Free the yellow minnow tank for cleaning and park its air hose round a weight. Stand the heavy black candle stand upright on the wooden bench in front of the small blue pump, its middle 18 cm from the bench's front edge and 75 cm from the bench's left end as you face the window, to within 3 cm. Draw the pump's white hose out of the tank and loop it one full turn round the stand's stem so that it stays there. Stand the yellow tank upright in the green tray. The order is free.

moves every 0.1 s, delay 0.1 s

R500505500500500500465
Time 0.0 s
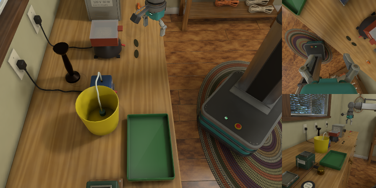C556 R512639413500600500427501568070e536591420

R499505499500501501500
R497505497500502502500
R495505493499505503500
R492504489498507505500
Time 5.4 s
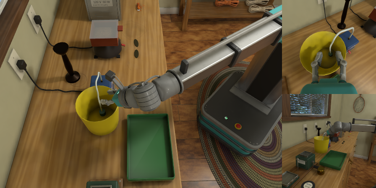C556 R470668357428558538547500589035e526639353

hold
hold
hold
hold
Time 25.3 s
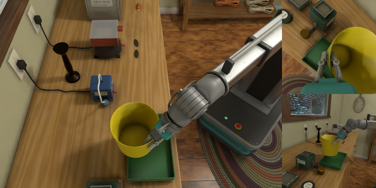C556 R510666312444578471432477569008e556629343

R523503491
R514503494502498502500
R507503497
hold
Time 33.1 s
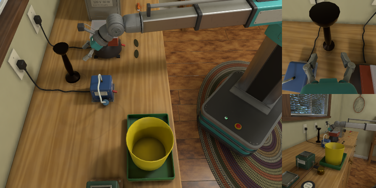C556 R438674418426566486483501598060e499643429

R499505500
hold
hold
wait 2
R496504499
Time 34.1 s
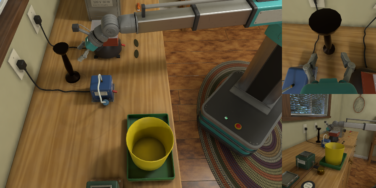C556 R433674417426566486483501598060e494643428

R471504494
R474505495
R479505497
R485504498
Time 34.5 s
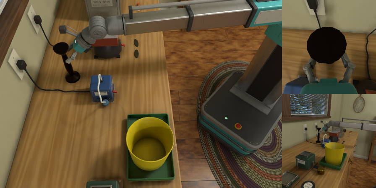C556 R421674414426565486483501598060e483643425

R491504499
hold
R499505500500500500460
R499505500500500500460
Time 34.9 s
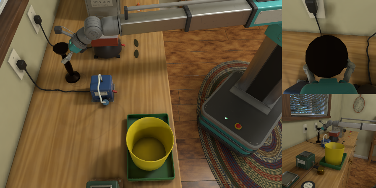C556 R418674414425565486483501598060e478643425

R500505500500500500460
R500505500500500500460
R499505500500500500460
R499505500500500500461
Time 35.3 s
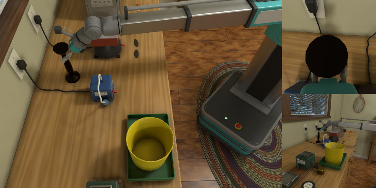C556 R418674414425565486483501598035e478643425

hold
hold
hold
hold
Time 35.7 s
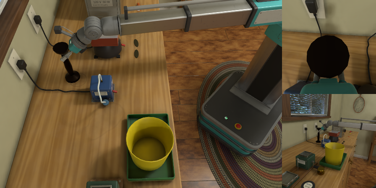C556 R418674414425565486483501598023e478643425

hold
hold
R500503500
R500498500e500493499
R500492500e500488499
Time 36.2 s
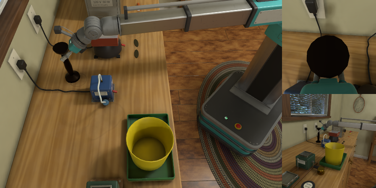C556 R417674414426565486483501598023e478643425

R501491500e501488500
R501496501
hold
hold
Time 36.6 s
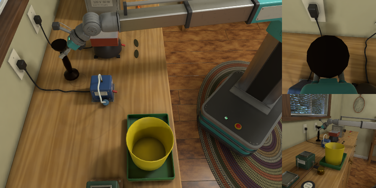C556 R417669414426565486483501598023e478639425

hold
R505504500
R511503500
R519503500
R525504501
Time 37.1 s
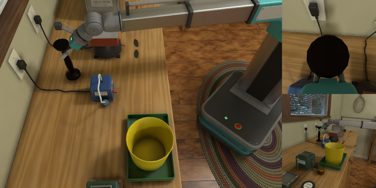C556 R420669414425565486483501598023e480639425

R534504502
R541504502500499500500
R545503502
R547504501
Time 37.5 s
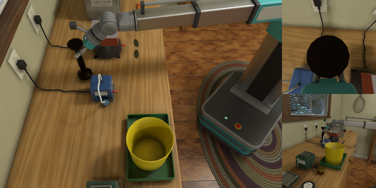C556 R435669415426565486482501598023e494639426

R548504501500499500500
R548504501
R547504500500499500500
R547504497500499500500
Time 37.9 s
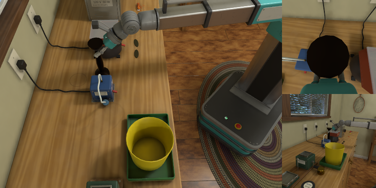C556 R456669415426565485481501598023e514639427

R545504493500498500500
R542504489500497500500
R536504483500497500500
R531504477500496500500
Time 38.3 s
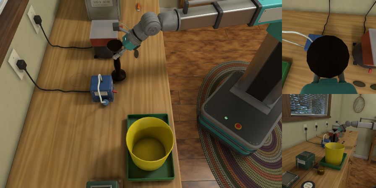C556 R475669412426565483478500597023e533639427

R522504470500495500500
R514504467500495500500
R506505465500496500500
R500504468500496500500
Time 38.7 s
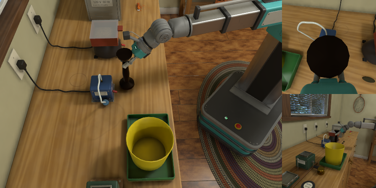C556 R484669399427565478471500596023e542639418

R497504473500496500500
R497504479500497500500
R498504486500498500500
R498504492
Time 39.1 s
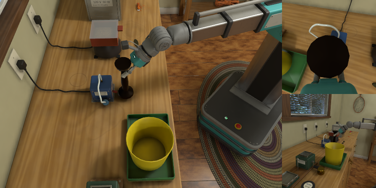C556 R483669388428565475467500594023e541639409

R499504496
hold
hold
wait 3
R501508501e501506501
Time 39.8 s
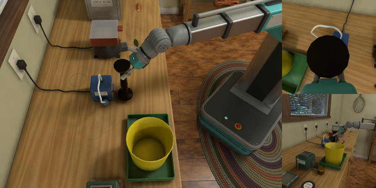C556 R482669386429565474466500594023e540639407

R501514501e501512501
R501518500e501515501
R501514500e501511500
Re500505500
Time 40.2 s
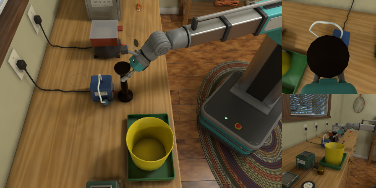C556 R482673386429565474466500594023e540642407

hold
hold
hold
R500505500500500500523
hold
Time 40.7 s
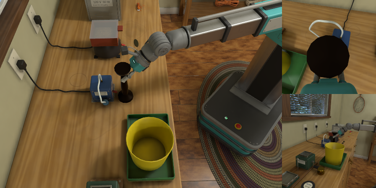C556 R482674386429565474466500594023e540643407

hold
hold
hold
hold
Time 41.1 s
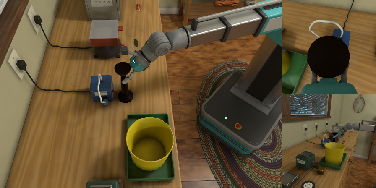C556 R482674386429565474466500594046e540643407

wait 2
R501505500
R503505501
R510505503
R520505507
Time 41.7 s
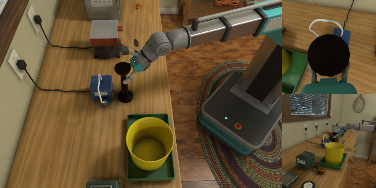C556 R483674387429565474466500594046e541643407

R528505510
R533504512
R530504510
R522505507
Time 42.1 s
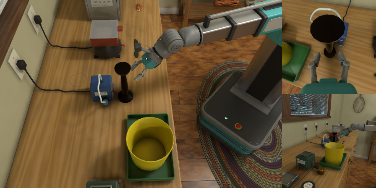C556 R496674391429565474466500594046e552643412

R511505504
R504505502
hold
hold
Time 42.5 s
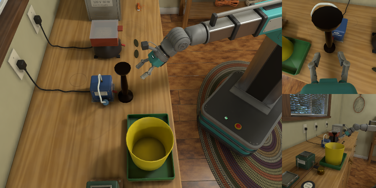C556 R500674393429565474466500594046e558643414

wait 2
R499505496500501500490
R499504492500503500500
R498505485500506500500
R496505479500509500500
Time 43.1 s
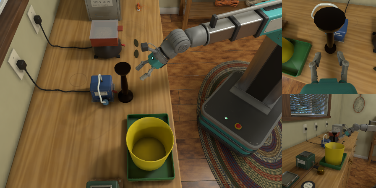C556 R500674391428565476468500595043e558643412

R493505473500512500500
R490506469500514499500
R485508469500516498500
R480509473500516497500
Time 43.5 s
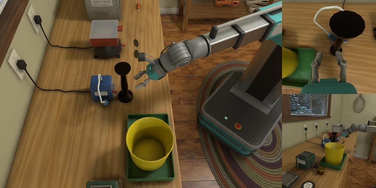C556 R496674378426566491488500599036e555643396

R475511479500516496500
R471512484499516494500
R468513489499515493500
R468512493499514493500
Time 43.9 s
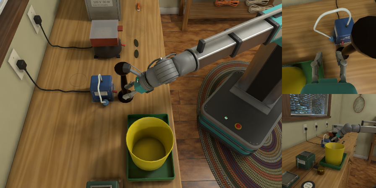C556 R487677370430571506509501600036e542643379

R473511495499512495500
R478510496499509496500
R485508497499506497500
R491507499499504498500
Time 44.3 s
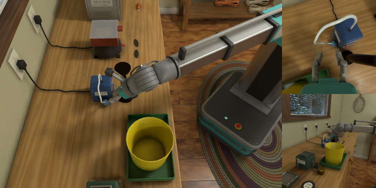C556 R474680367439577518528500596036e526643371

hold
R499505500
hold
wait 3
R500507500
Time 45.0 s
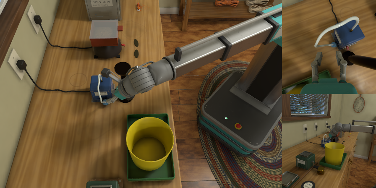C556 R472680367440578519530501595036e523643370

R500514500e500509500
R500522500e500517500
R500528500e499521500
R500531500e499522500
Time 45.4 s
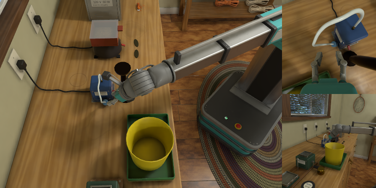C556 R472684367440578519530501595036e523647370

R500530500e499522500
R500526500e501522499
R501517500e502514499
hold
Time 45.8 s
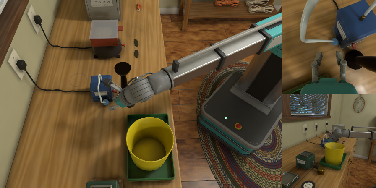C556 R472695367440578519530501595036e523657370

R500504500
hold
hold
hold
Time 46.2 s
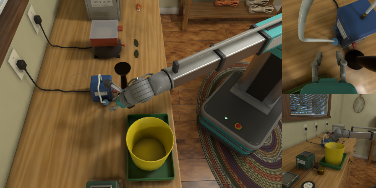C556 R472695367440578519530501595036e523658370

R499505501501498500500
R496505502503497499500
R493505503505495499500
R490505503506492498500
R487505504508489497500
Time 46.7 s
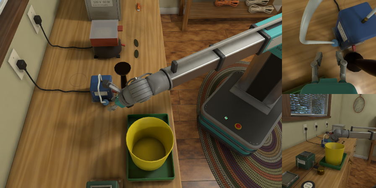C556 R470695367440578519526496596036e521658370

R485505505509488496500
R486505505508489496500
R489505504507491497500
R492505503505493498500
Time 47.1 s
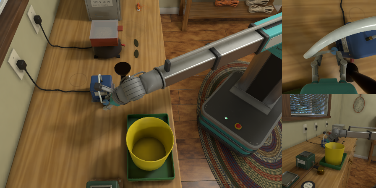C556 R464695369441579519509484598036e515658371

R495505502503496499500
R498505501502498500500
hold
hold
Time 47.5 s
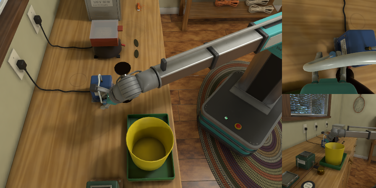C556 R462695370441579519502478598036e513658372

R500504500499500500465
hold
hold
hold
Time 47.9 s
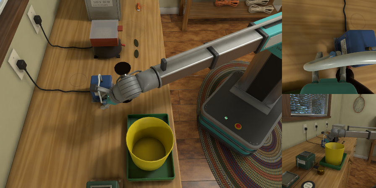C556 R462695370441579518501478598032e513658372

hold
hold
hold
hold
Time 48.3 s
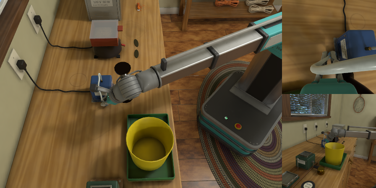C556 R462695370441579518501478598006e513658372

hold
hold
R500505500500500500500
hold
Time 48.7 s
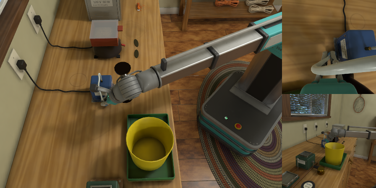C556 R462695370441579518501478598006e513658372

hold
R503505499498501501500
R507504499497503502500
R514503499495504504500
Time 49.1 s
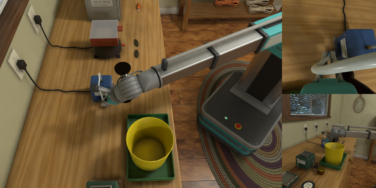C556 R462695370441578518502479598006e513658372

R520502498492506506500
R526500498490506507500
R530500499490504507500
R534501502491499505500
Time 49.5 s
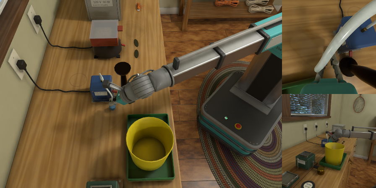C556 R472694369435575514512492599006e523658374

R536503504494493503500
R537504506497487501500
R536506509499484500500
R532506517499482499500
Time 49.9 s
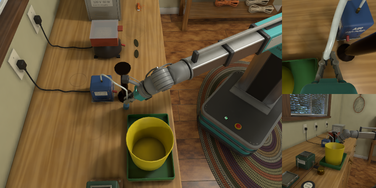C556 R488693371432573499499500600006e541658382

R526506524500482499500
R518505530500482500500
R510505534500483500500
R501504536500484501500
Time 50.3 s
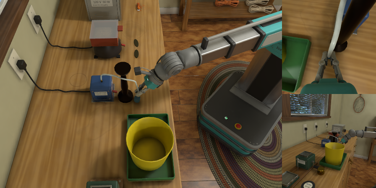C556 R498693382435574481473500596006e551658399

R494502533499484502500
R485500528498486504500
R479498522497489504500
R475497515494492504500
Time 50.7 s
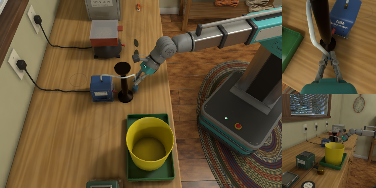C556 R494691396438571466452501588006e548658418

R474495509492493504500
R475494502490494504500
R478494497489495502500
R482496493491494501500
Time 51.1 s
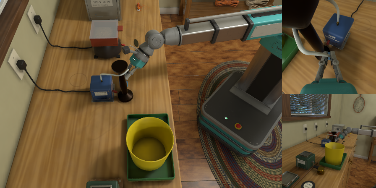C556 R484688398439564453444508583006e537658427

R486498492493491500500
R490500492495488500500
R493501493496486500500
R495502493498485500500
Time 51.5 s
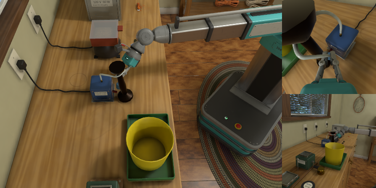C556 R477685395448557437432516571006e528658430

R496504494500484501500
R497504495500484502500
R497504495500484502500
R498505495501485503500
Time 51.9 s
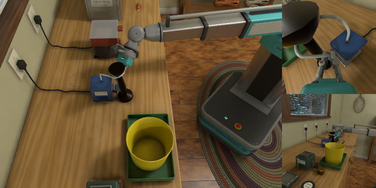C556 R476684392461556427418515556006e519658432

R498505494501485503500
R498505494501485503500
R498505495501485503500
R498505495501486503500
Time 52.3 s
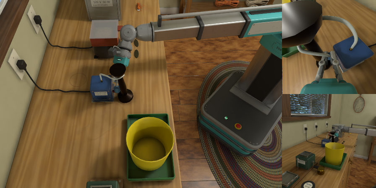C556 R474684390478556420406510533006e511658433

R499505496500489503500
R499505497500492502500
R500505498500495501500
hold
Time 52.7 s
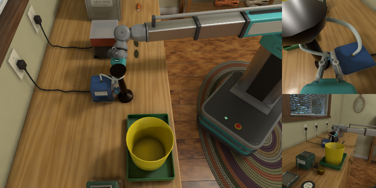C556 R474684388488555418402506518006e505658432

R500504499
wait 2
R500503498
R500502497499500500500
R500501496498500500500
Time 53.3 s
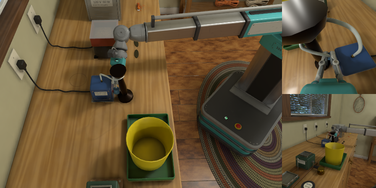C556 R474684388488555418402506518006e504658432

R500502497497499500500
R500503498
R500503499499500500500
hold
